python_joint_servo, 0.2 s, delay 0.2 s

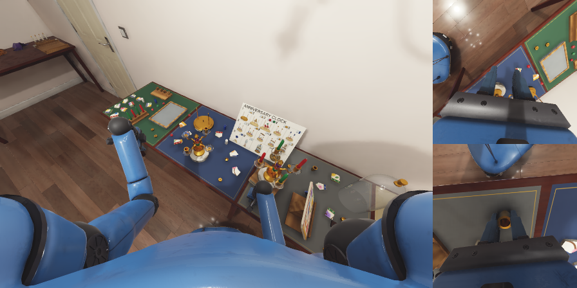R joints 1 -18 107 0 -88 28, 319 -218 805, 0 0 -100, 48 88 0, 26. L joints 20 20 109 0 -111 -101, 545 385 1058, 28 10 -95, 95 14 29, 35. Torso joints 766. Base. Head -1 54. Camera 103 -1 1681, 58 -1 -81, -1 -100 0
right.servo_j([0.009, -0.320, 1.864, -0.001, -1.541, 0.492])
right.gripper.move(0.026)
left.servo_j([0.350, 0.346, 1.903, 0.002, -1.945, -1.761])
left.gripper.move(0.035)
torso.move(0.766)
base.move(0.000, 0.000, 0.000)
head.move(-0.010, 0.950)

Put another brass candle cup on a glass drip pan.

right.servo_j([0.004, -0.331, 1.976, -0.001, -1.641, 0.497])
right.gripper.move(0.022)
left.servo_j([0.351, 0.346, 1.904, 0.002, -1.945, -1.762])
